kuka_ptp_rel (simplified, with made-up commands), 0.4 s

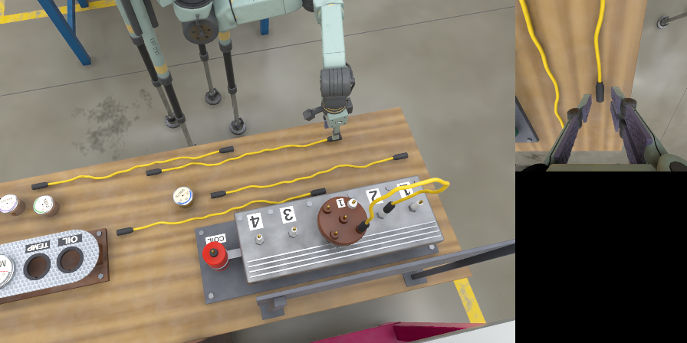R joints -66 102 81 102 86 98 77, 722 153 68, 7 16 -99, -92 40 0, 32. Torso joints 568. Base. Camera 1036 -333 1022, -32 21 -92, 57 82 -1

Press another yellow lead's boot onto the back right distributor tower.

PTP_REL {A1 0.02, A2 -2.43, A3 3.36, A4 0.33, A5 3.04, A6 -2.66, A7 -0.45}
